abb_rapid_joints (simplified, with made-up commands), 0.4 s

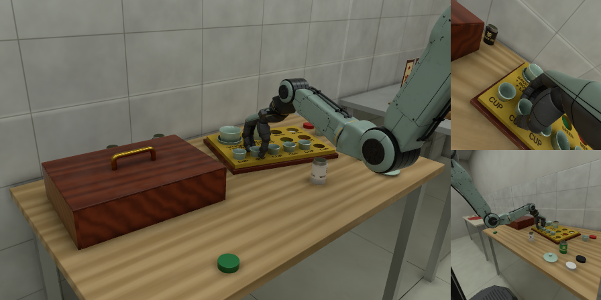R joints 15 16 88 2 -65 -3, 682 -128 50, 3 0 -100, 98 -20 3, 36, tips 20 27 149, 31 81 150, 8 83 150, -14 51 67. Torso joints 697. Base. Camera -96 771 555, 66 -64 -40, -69 -72 3
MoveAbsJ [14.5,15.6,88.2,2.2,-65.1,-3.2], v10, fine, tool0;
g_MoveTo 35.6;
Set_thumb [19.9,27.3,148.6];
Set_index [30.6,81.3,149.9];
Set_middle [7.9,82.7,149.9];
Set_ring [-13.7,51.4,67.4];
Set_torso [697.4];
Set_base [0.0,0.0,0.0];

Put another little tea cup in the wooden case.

MoveAbsJ [14.5,15.6,88.4,2.2,-65.3,-3.2], v10, fine, tool0;
g_MoveTo 50.6;
Set_thumb [19.7,17.9,148.7];
Set_index [30.8,91.3,150.2];
Set_middle [7.9,92.7,150.1];
Set_ring [-13.7,50.4,70.4];
Set_base [0.1,0.0,0.0];
